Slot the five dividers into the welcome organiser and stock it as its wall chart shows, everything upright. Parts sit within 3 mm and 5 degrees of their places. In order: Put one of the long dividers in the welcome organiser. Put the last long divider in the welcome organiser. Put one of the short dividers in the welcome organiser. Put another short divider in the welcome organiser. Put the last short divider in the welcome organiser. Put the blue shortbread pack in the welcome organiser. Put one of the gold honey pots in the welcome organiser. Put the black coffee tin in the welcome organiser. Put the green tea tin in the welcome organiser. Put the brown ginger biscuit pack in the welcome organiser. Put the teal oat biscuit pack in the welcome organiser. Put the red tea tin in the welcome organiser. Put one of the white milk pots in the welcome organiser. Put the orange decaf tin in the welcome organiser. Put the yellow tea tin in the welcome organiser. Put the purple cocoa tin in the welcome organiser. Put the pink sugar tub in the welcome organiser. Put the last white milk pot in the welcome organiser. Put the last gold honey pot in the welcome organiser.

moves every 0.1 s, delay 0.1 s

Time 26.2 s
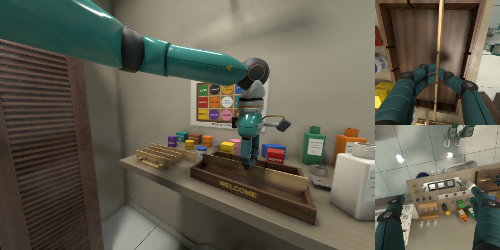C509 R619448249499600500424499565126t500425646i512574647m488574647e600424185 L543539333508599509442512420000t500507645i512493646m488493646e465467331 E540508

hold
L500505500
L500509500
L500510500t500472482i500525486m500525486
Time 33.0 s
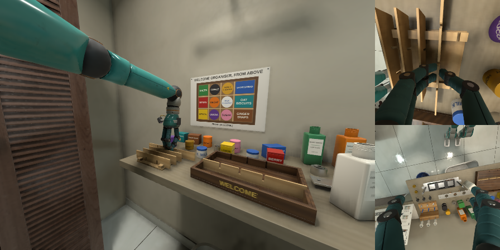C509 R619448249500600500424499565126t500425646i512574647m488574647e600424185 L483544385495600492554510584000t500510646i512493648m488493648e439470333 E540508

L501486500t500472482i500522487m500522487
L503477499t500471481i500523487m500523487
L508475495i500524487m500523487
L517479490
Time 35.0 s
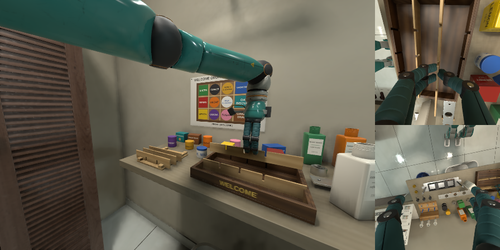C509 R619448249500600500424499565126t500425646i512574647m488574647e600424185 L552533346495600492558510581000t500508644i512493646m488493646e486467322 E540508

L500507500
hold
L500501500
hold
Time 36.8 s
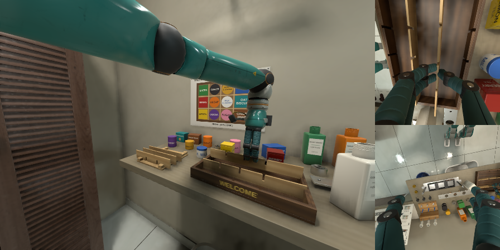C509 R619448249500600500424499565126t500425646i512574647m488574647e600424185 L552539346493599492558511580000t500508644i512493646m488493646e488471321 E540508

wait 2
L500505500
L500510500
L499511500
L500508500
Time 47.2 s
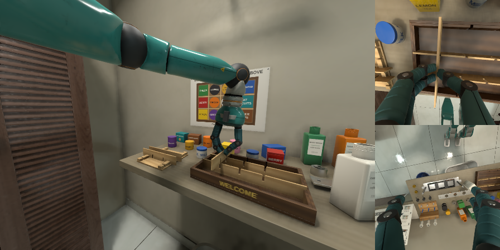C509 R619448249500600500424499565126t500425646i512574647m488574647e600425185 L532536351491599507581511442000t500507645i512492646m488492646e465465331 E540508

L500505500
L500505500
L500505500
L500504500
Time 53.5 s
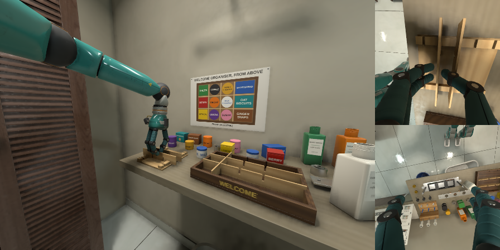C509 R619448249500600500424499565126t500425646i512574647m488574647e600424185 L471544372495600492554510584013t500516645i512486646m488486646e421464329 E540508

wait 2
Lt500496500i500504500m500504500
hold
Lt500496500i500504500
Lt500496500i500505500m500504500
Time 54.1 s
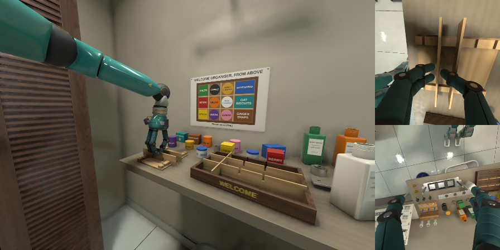C509 R619448249500600500424499565126t500425646i512574647m488574647e600424185 L471544372495600492554510584007t500513645i512489646m488488646e421464329 E540508

Lt500496500m500504500
Lt500496500i500505500m500504500
Lt500501500i500500499m500504500
Lt500494497i500505498m500504498
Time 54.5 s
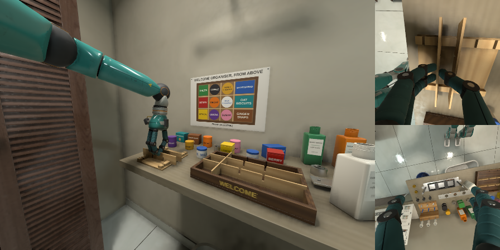C509 R619448249500600500424499565126t500425646i512574647m488574647e600424185 L471544372495600492554510584002t500510646i512492647m488491647e421464329 E540508

Lt500482491i500513494m500512494
Lt500472483i500521489m500520489
L500497500t500471481i500523488m500522488
L500490500i500523487
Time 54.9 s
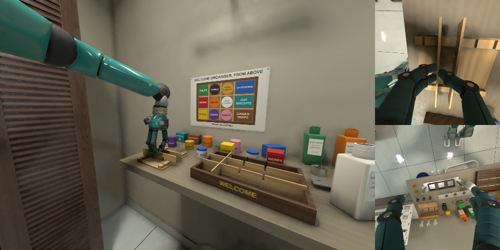C509 R619448249499600500424499565126t500425646i512574647m488574647e600425185 L471544372495600492554510584000t500508644i512493646m488493646e421464329 E540508

L503479499500501500500e500489498
L507466498500504500500m500523487
L515460494500510500500
L527463488500517500500
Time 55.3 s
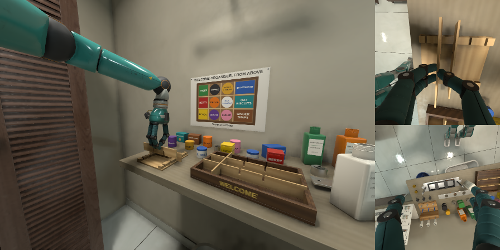C509 R619448249500600500424499565126t500425646i512574647m488574647e600424185 L473533372494600493557509582000t500507644i512493646m488493646e421459328 E540508

L540472483500525500500
L550484480499533500500
L557494477499537500500
L559498475500538500500e543499506
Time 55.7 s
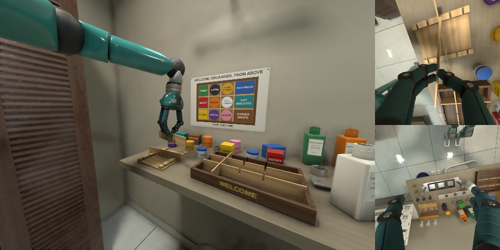C509 R619448249500600500424499565126t500425646i512574647m488574647e600425185 L491523364492600495585509552000t500507644i512493646m488493646e433458331 E540508

L560499475500538500500
L559500476500538500500
L559500476500538499500
L559500475500539499500
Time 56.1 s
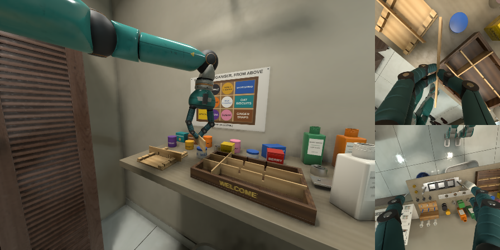C509 R619448249500600500424500565126t500425646i512574647m488574647e600424185 L517523354490600500599510498000t500507644i512493646m488493646e453458332 E540508

L554502477500536500500
L547506480500531500500
L536511485500523499500
L523518490500515499500
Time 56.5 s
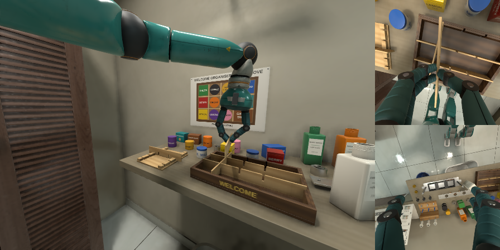C509 R619448249500600500424499565126t500425646i512574647m488574647e600424185 L539524344492600505586510451000t500507644i512493646m488493646e471461328 E540508

L511520495500508499500
L504517499
L501509500
L500503500
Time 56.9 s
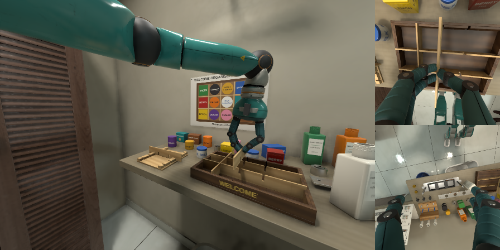C509 R619448249500600500424499565126t500425646i512574647m488574647e600424185 L543532343493600505581509442000t500507644i512493646m488493646e474465328 E540508

hold
hold
hold
L500505500501501501500
L501510499503501501500
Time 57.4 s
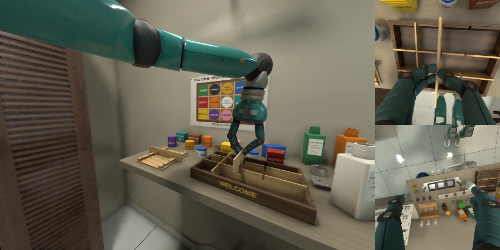C509 R619448249500600500424499565126t500425646i512574647m488574647e600424185 L543532342493600506581510442000t500507644i512493646m488493646e474465328 E540508

L501510499
L501507500t500473483i500524487
L500506500
L500505500
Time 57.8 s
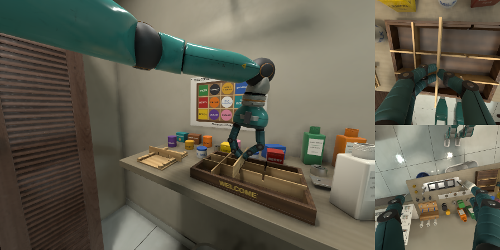C509 R619448249500600500424499565126t500425646i512574647m488574647e600424185 L544536342492599508580511442000t500507644i512493646m488493646e474466328 E540508

L500504500
L500504500
L500505500
L500505500
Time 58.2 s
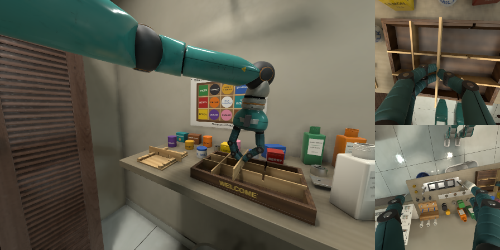C509 R619448249500600500424499565126t500425646i512574647m488574647e600424185 L544538342492599508580511442000t500507644i512493646m488493646e475468328 E540508

hold
hold
hold
L500505500e502499499
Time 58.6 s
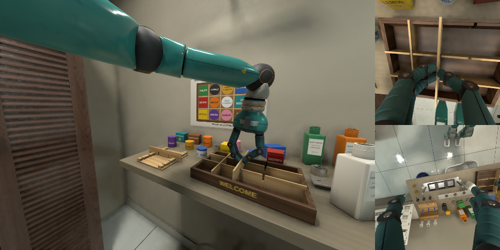C509 R619448249500600500424499565126t500425646i512574647m488574647e600424185 L544539342492599508580511442000t500507644i512493646m488493646e475468328 E540508

L500510500
L500510500
L500510500
L500507500
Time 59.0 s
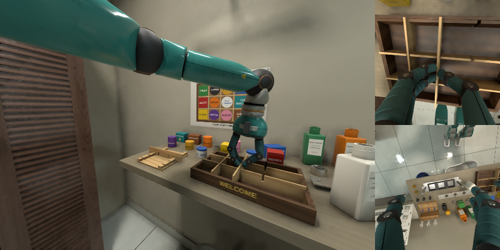C509 R619448249499600500424499565126t500425646i512574647m488574647e600425185 L544543342492599508580511442000t500507644i512493646m488493646e475470327 E540508

L500505500
hold
L500502500
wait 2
Lt500486493i500513494m500512494
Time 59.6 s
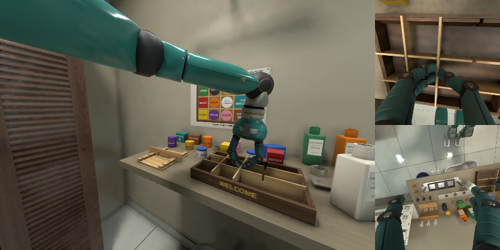C509 R619448249499600500424499565126t500425646i512574647m488574647e600425185 L544544342492599508580511442000t500507644i512493646m488493646e475470327 E540508

Lt500501500i500501500m500501500
Lt500501500i500499500m500499500
Lt500502500i500497500m500497500
Lt500503500i500496500m500496500
Lt500503500
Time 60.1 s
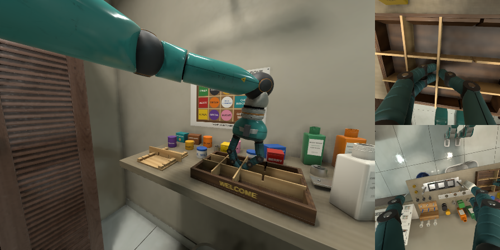C509 R619448249499600500424499565126t500425646i512574647m488574647e600425185 L544544342492599508580511442003t500510645i512490646m488490646e475470328 E540508

hold
Lt500502500i500497500m500498500
Lt500502500m500498500
Lt500502500m500498500
Lt500502501
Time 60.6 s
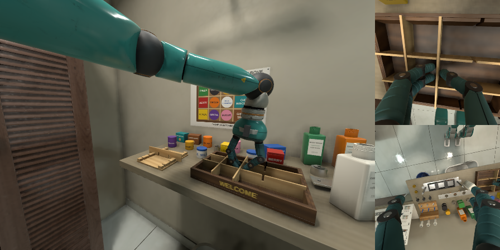C509 R619448249500600500424499565126t500425646i512574647m488574647e600425185 L544544342492599508580511442011t500515645i512486646m488486646e475470327 E540508

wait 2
L500495500i500499500
L500489500
L499479501500499500500
L496474502500497500500
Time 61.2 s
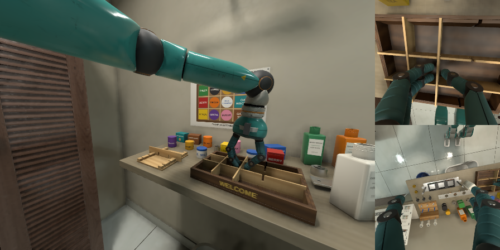C509 R619448249500600500424499565126t500425646i512574647m488574647e600425185 L544542342492599508580511442013t500516646i512485646m488486646e475469327 E540508

L488476507500492500500
L479483512500486500500
L467491519499478500500
L458497524499472500500
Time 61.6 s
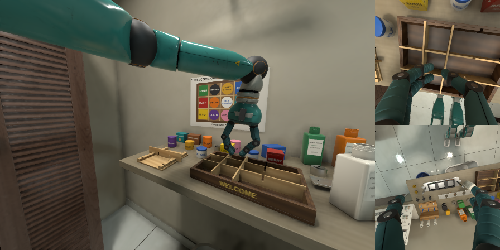C509 R619448249499600500424499565126t500425646i512574647m488574647e600425185 L537532346491599507589511455013t500516646i512485646m488486646e467464330 E540508

L451500527499468500500
L448500528500466500500
L447499529500465500500
L447500529499466500500
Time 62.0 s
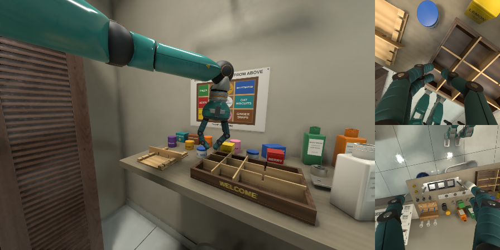C509 R619448249499600500424499565126t500425646i512574647m488574647e600425185 L516532358490599502599510501013t500516646i512485646m488486646e449463333 E540508

L448500530499465500500e466496500
L448500529500465500500
L448500529500466500500
L449500528500467500500
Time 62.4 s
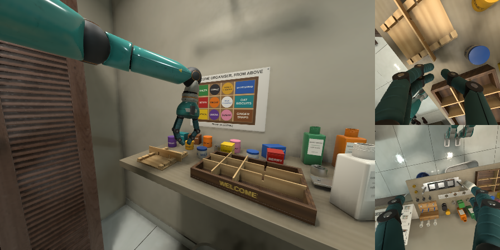C509 R619448249499600500424499565126t500425646i512574647m488574647e600425185 L496531369491600496589510545013t500516646i512485646m488486646e438461332 E540508

L455500525500470500500
L463500521500475500500
L475500515500483500500
L485500508500490500500
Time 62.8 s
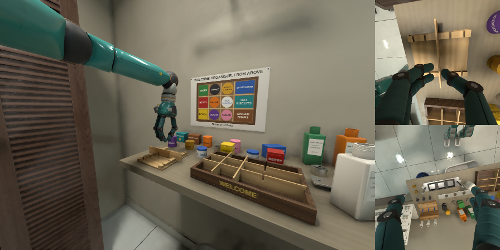C509 R619448249500600500424499565126t500425646i512574647m488574647e600424185 L477531379494600492561510579013t500516646i512485646m488486646e428462331 E540508

L493499504
L498500501501499501500
L500500500
hold
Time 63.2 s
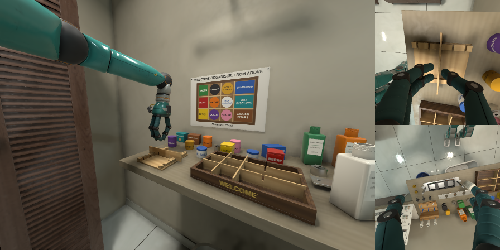C509 R619448249500600500424499565126t500425646i512574647m488574647e600424185 L473531381495600492553510584013t500516646i512485646m488486646e427462331 E540508

hold
hold
L503505498
L506510496
L508515495
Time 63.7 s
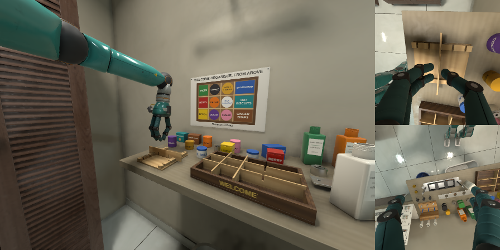C509 R619448249500600500424499565126t500425646i512574647m488574647e600424185 L473532381494600492554509584013t500516646i512485646m488486646e427462331 E540508

L507518495
L504519497
L501517499
L500513500
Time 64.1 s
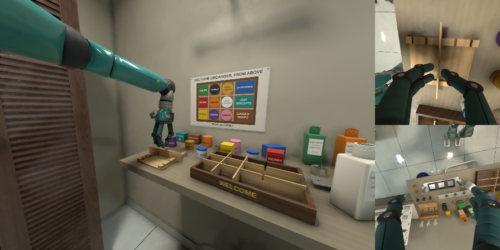C509 R619448249500600500424499565126t500425646i512574647m488574647e600424185 L476540380494600492554510584013t500516646i512485646m488486646e428466332 E540508

L500510500
L500506500
L499504500
hold
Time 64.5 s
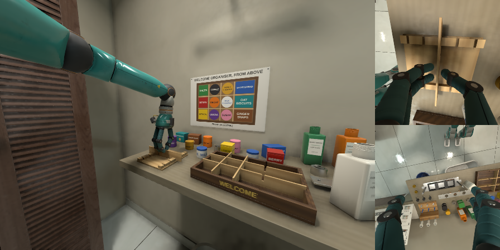C509 R619448249500600500424499565126t500425646i512574647m488574647e600424185 L476544380494600492554510584013t500516646i512485646m488486646e429467332 E540508

hold
hold
Lt500495500i500504500m500504500
hold
Lt500495500i500504500
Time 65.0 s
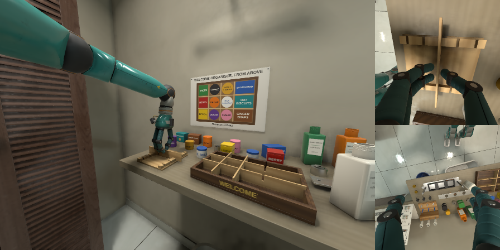C509 R619448249500600500424499565126t500425646i512574647m488574647e600424185 L476544380494600492554510584010t500513646i512486646m488487646e429467332 E540508

Lt500495500i500505500m500504500
Lt500495500m500504500
Lt500495500i500505500m500504500
Lt500494497i500504498m500503498
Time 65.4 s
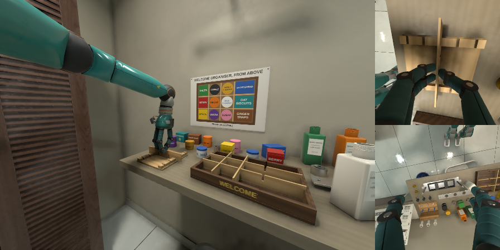C509 R619448249500600500424499565126t500425646i512574647m488574647e600424185 L476544380494600492554510584001t500509646i512490647m488491647e429467332 E540508

Lt500483490i500513494m500513494
Lt500473482i500521489m500521489
Lt500471480i500523487m500523487
L500496500i500524487m500524487
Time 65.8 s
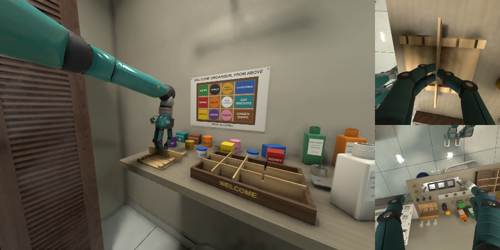C509 R619448249499600500424499565126t500425646i512574647m488574647e600424185 L476544380494600492554510584000t500507645i512492646m488492646e429467332 E540508

L500490500
L503479499500501500500t500472482
L506466496500503500500e500483498
L515460492500508500500e504480498
